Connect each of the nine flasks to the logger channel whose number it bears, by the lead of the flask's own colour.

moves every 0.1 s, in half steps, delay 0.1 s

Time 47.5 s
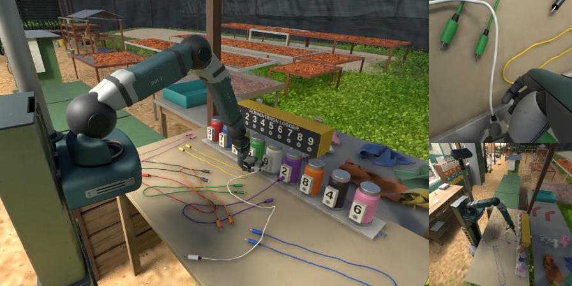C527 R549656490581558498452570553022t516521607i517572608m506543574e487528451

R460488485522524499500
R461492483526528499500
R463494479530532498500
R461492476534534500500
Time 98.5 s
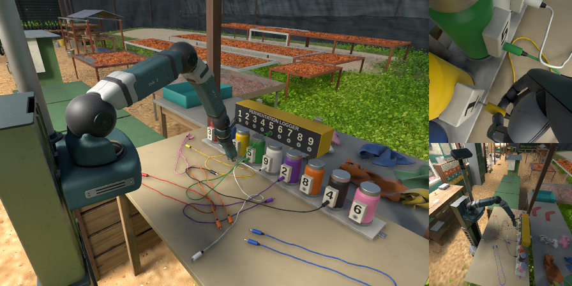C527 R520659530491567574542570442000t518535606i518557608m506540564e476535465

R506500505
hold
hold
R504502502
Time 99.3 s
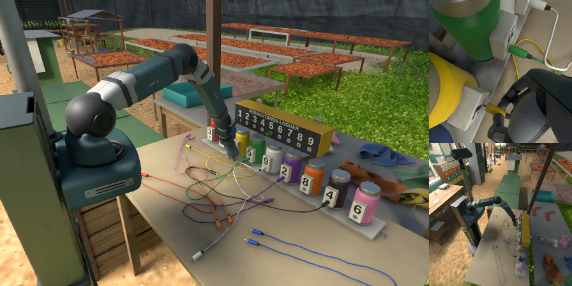C527 R522659532491567574543569442000t517535606i518557608m506540564e477536465

R513498511
R511498512498502501500
R510500510
R510500510
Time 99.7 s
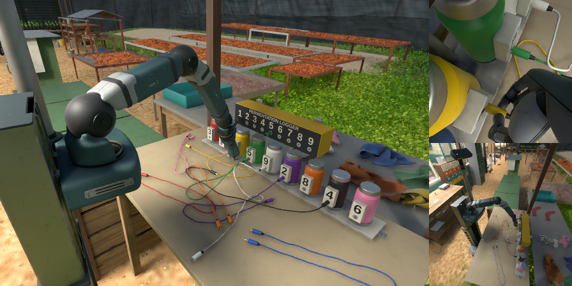C527 R523659532491568573541569441000t516535606i518557608m506540564e477537465

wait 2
R507500507500500500500t502512494i502488494
R505500504t501500500i500499500
R502500503t500498500i500502500
R500500500t500496501i499504500
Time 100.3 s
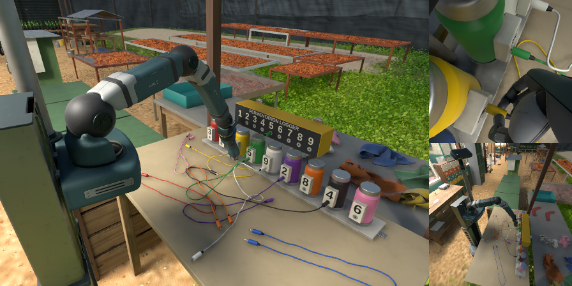C527 R523659532492567573541569441000t516534607i518557609m506540564e477537465

R499496496t500490499i499511499m500501503
R500490490t499482499i498518499m501501505
R500484483500502500500t500488500i498513499m501502507
R501480477t501495500i499506500
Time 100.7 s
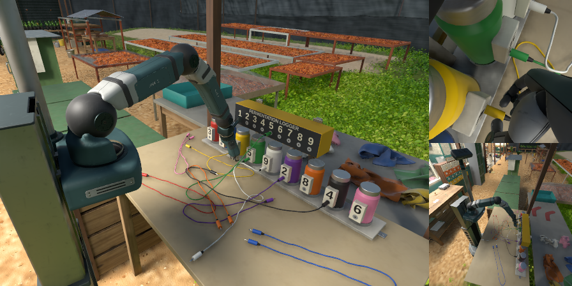C527 R523658531492567573541569441016t515524606i517569608m506541567e477536464

R500476473499494496500m500502505
R496478471498484494500
R491484474497474490500
R491490480498468487500
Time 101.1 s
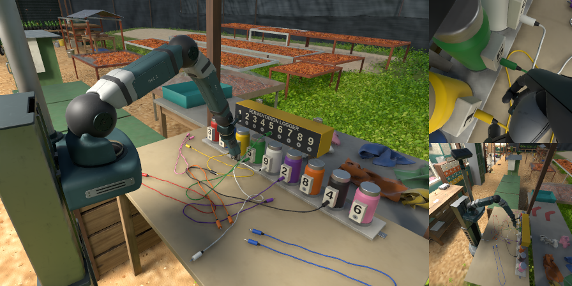C527 R522653525489568572548567444026t516519606i516575608m506543574e477528461

R487494482497464485500
R487494485496462483500
R484496484494458482500
R484498484493452480500
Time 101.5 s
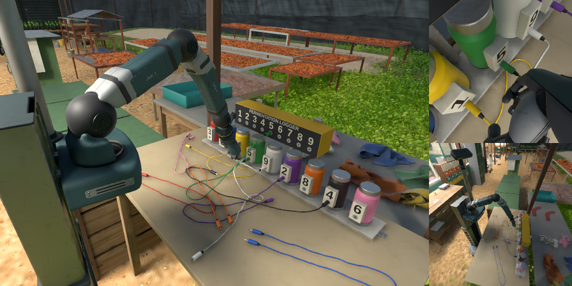C527 R519652520477572565569559459026t516519606i516575608m506544574e477524459

R481498484492448479500
R478498483493446476500
R478496483491444474500
R480496482490444473500
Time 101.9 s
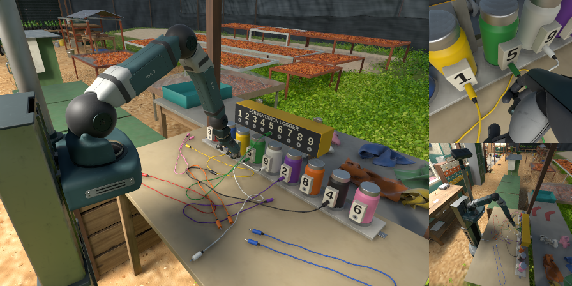C527 R515652516468581550589543488026t516519606i516575608m506544574e476521457

R478498483489444471500
R478498483489444471500
R478496483488446472500
R477496485486446470500
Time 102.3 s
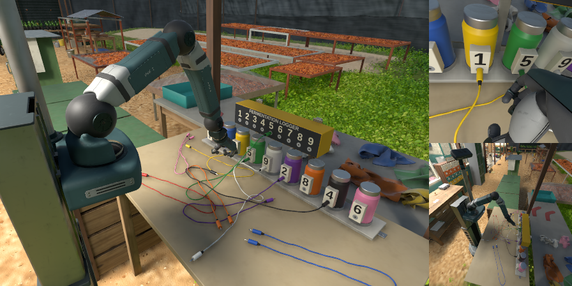C527 R511651512469590531594525521026t516519606i516575608m506544574e475519457

R477498485488446469500
R480498485488448469500
R480496485487448468500
R477496485486448466500
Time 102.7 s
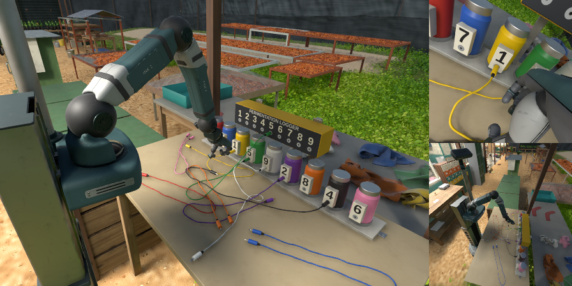C527 R507651507485598510580506560026t516519606i516575608m506544574e473516457

R477498485486448466500
R477498485486448466500
R478498483486450466500
R480500485486452466500
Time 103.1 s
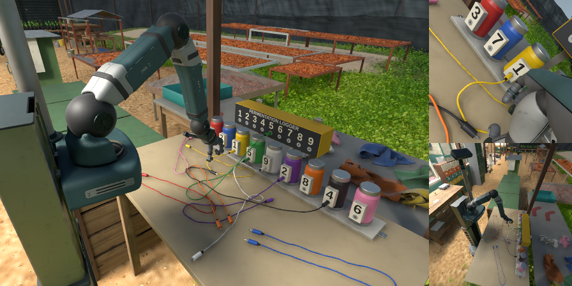C527 R503650503507600499555497584026t516519606i516575608m506544574e471514457

R481502487487456468500
R484508487486460470500
R487518489488470476500
R494528492493478483500
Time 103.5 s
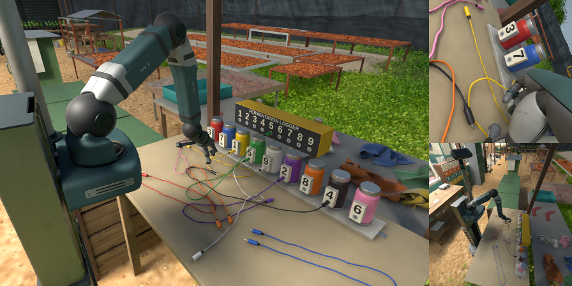C527 R500651500534594495520498598026t516519606i516575608m506544574e469516459

R499532496496488491500
R502530499
R502516499
R502504499
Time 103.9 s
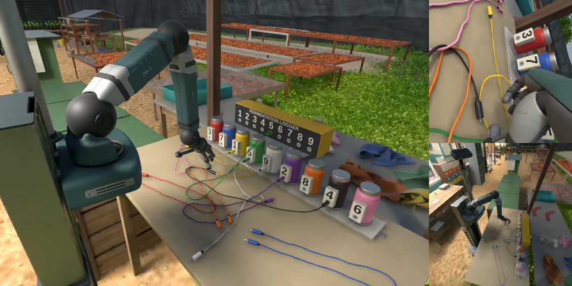C527 R500657499540591495513500599026t516519606i516575608m506544574e471520461

hold
hold
R496506508t501511500i501488500
R490510517502496499500
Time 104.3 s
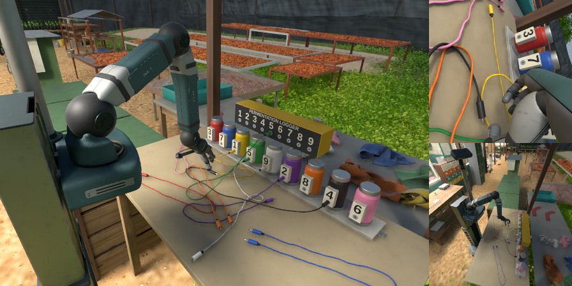C527 R500658499540591495513499599025t516519606i516574608m506544574e471521462

R491510521t501510500i501489500
R491510521500496500500
R489510520500496500500t500501500i500498499
R489510520500496500500t500502497i502491495m500500498
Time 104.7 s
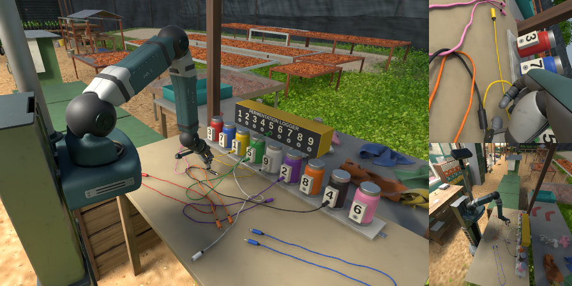C527 R498660504541591497510499600007t517531607i518562608m506544574e469524465

R488512521500496500500t500501500i500499500m500500501
R489512520500496500500t500502499i500498499m500500501
R489510520500496500500t500501501i499504502
R489512520500496500500
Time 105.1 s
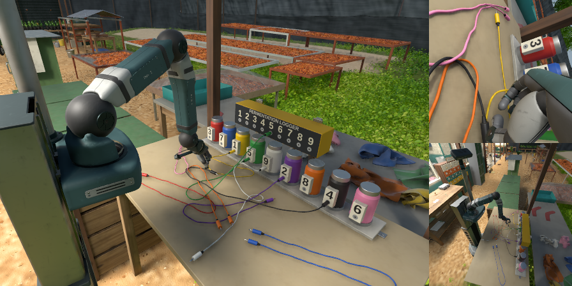C527 R496663508541591498506499600004t517532605i518558607m506543574e468527467

R494522512
R498530504
R498530501
R500526500
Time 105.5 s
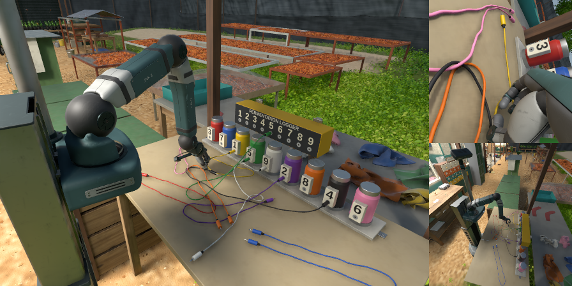C527 R495668510541591499505499600004t517533606i518561608m506543574e468532469

R500514500
hold
R499500498
hold
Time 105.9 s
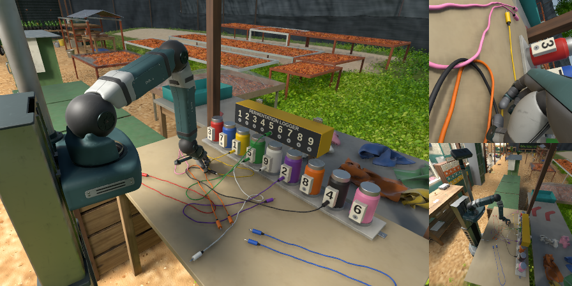C527 R495670510541591499505499600004t517533606i518561608m506543574e468534470

hold
R507500495500502500500t500492502i499508500
R515500490500504500500i499510500
R518500484500504500500i499510500
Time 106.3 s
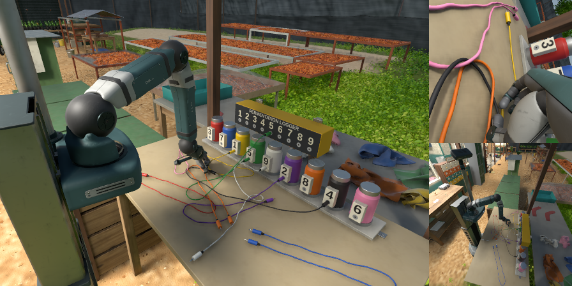C527 R496670509540591499506499600010t517529607i518565608m506543574e469534469

R521502481500506500500t500497499i500502500
R522502479500506500500i500498500
R522500479500506500500
R518500480500506500500i500498500
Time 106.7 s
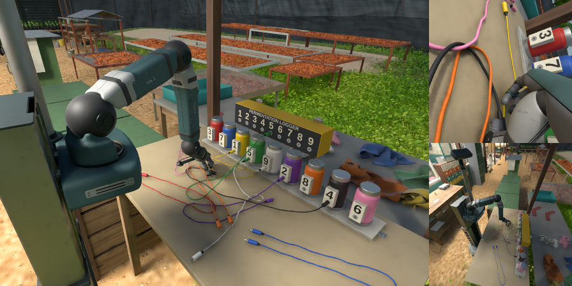C527 R500671505540591497510499599016t517525606i517569607m506543574e472534467

R516500484t500501500
R510500490
R504500495500500500500
hold
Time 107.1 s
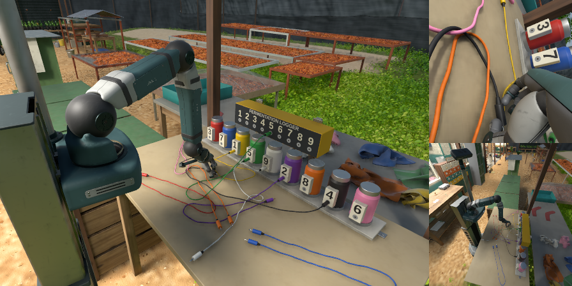C527 R502670503541591496513499599015t517526606i517568607m506543574e474534466

hold
Rt500504500i500495500
R503502500
Rt500504500i500495500
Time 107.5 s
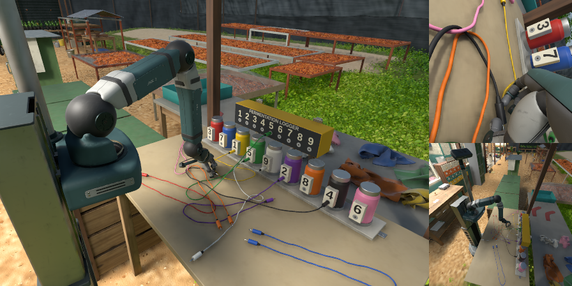C527 R503671503541591496513499599011t517528606i518565608m506543574e474534466

Ri500495500
R500502497t500502500
Rt500502500i500495500
Rt500503500i500497500
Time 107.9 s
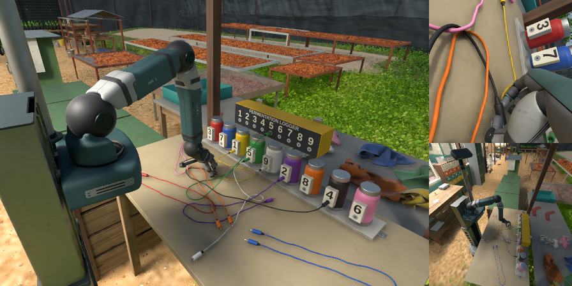C527 R503670503541591496513499599006t517531606i518561608m506543574e474534466

Rt500499500i500499500
Rt501508496i502491496m500500498
Rt502516491i503484490m500500497
Rt503522487i505480486m500500497
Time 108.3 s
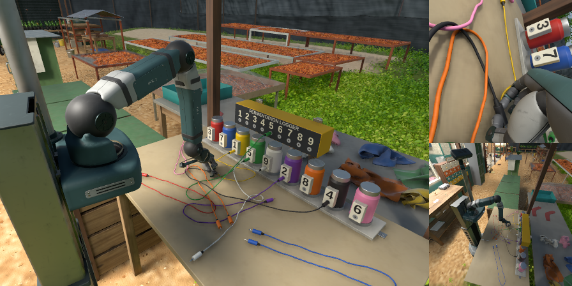C527 R503671503541591496513499599002t518534605i520558606m506543573e474534466

Rt503521488i503481488m500500497
R499502498498500501500m500500497
Rt503519490i504482490m500500497
R502502499500500500500t503519488i504481488m500500497
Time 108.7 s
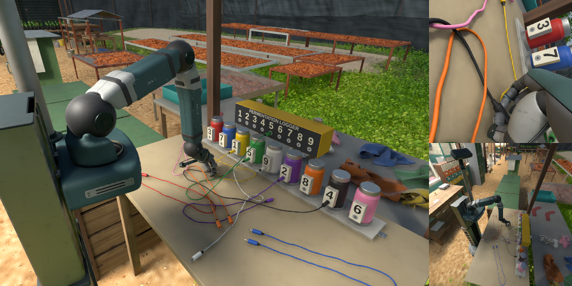C527 R502671502540591495513499599000t517536605i518558607m506544569e474534466

Rt503521487i504480487m500500497
Rm500500497
Rm499497497
hold
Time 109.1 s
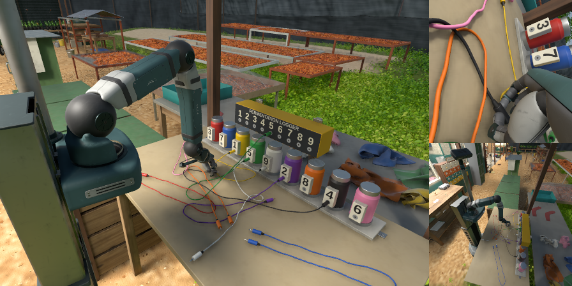C527 R503670502540591496513499599000t517536605i519558607m506543566e474534466

hold
hold
hold
hold
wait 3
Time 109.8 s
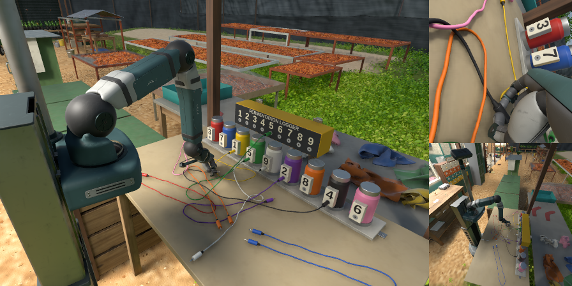C527 R503670502540591496513499599000t517536605i519558607m506541564e474534466

hold
R500486500
R503468500
R513450498492494499500
R525436494482488496500
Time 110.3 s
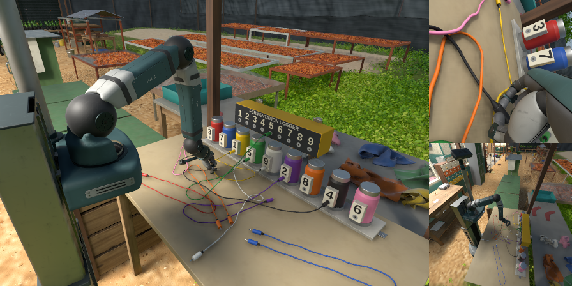C527 R504664502541591494512502599000t517536606i519558607m506541564e473527464

R539424489471480494500
R554414486462474495500
R563404485456468497500
R569400483456464500500
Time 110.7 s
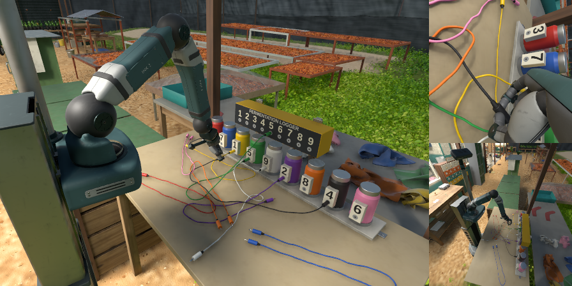C527 R514646499547586479493527596000t517536606i519558607m506541564e471511454

R571400482458462503500
R572400481460460506500
R571404482464460508500
R567412484468464510500
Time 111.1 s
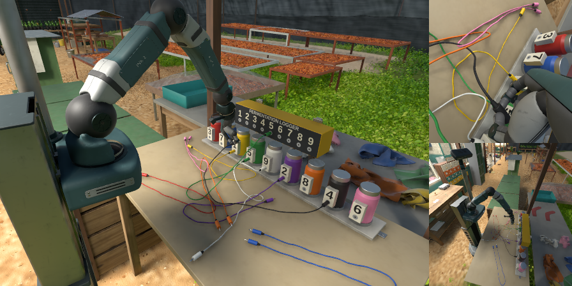C527 R529624495553579469465553577000t517536606i519558607m506541564e471503446

R567428491474468511500
R564450501480472509500
R554486511487482506500
R543514519
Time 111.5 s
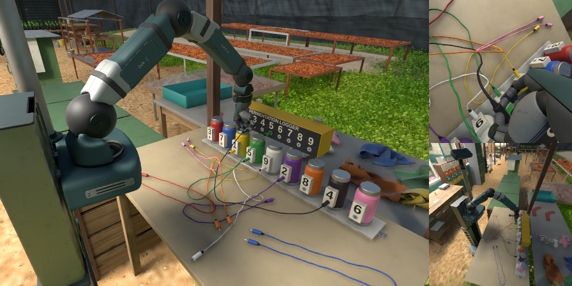C527 R542613495554578468447561560000t517536606i519558607m506541564e476508446

R530522518498498501500
R519518513
R510510507
hold
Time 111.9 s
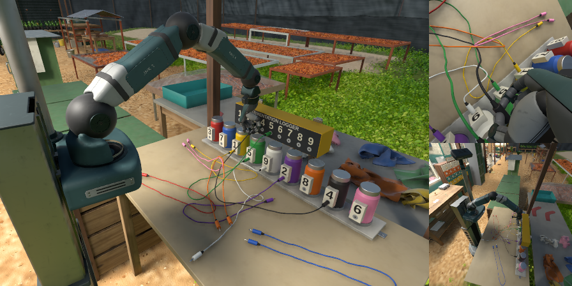C527 R547617499553578468446561559000t517536606i519558607m506541564e480514449

hold
hold
R506500501498500501500
R511502505495498503500
R512502506
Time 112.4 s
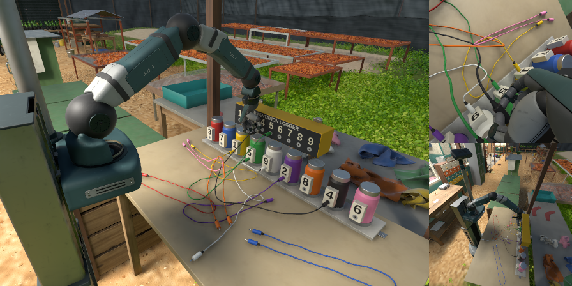C527 R547617499553578468446561559000t517536606i519558607m506541564e480515449

R509500506
R507498507
R506500505
R506502505
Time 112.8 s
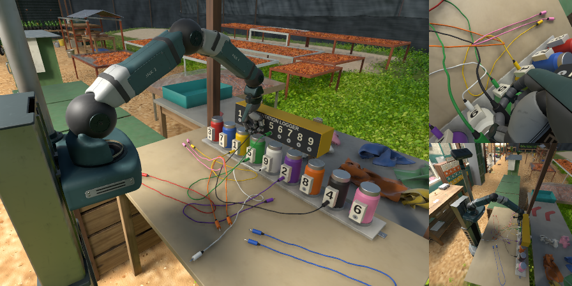C527 R550617500552578467445561557000t517536606i519558608m506541564e482518450

R506500505
R505498504
hold
hold
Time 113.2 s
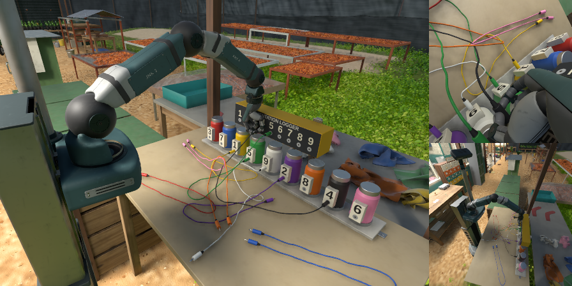C527 R550617501552578467445561557000t517536605i519558608m506541564e482520451

R506498505
R510498507500500500500
R513498511
R514500510
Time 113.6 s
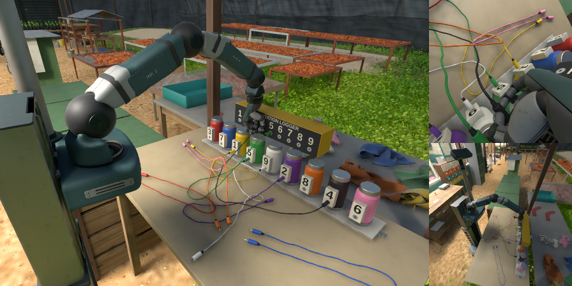C527 R551617501552578467445561557000t517536605i519558608m506541564e483521451

R514498510500498500500
R515498511
R516498513
R518498512500500500500
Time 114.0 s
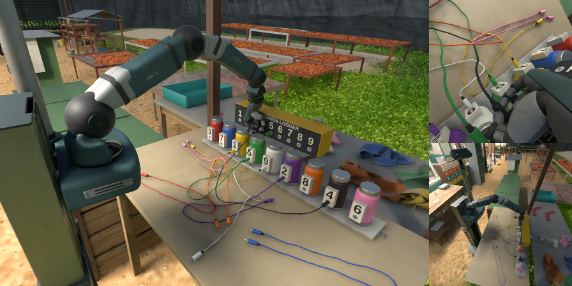C527 R552617502552579467444561556000t519536605i519558607m506541564e484523452

hold
hold
R514498510
hold
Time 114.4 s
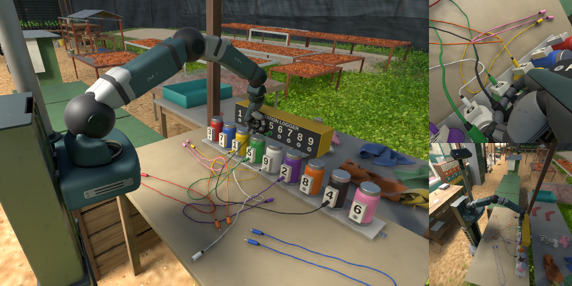C527 R553617503552579467443561555000t519537605i519558608m506541564e484524452

hold
Rm500499500
hold
Rt500516491i502484490
R508498504t500506497i501494497
R504500502t500499500i500501500m500501500
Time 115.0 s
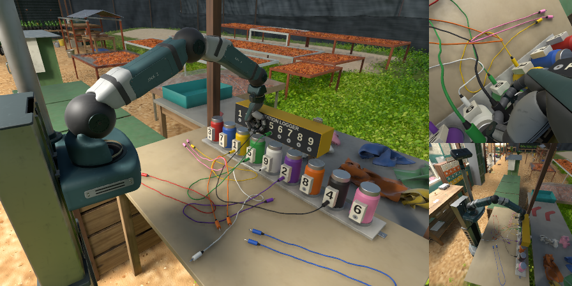C527 R553617503552579467444561556000t519536605i520558608m505540564e484524452

R503500500t500497500i499503500
R500500500t500495500i499504500
R496496501500500500500t498487501i498513499m501500503
R491488504i498513499m501502507
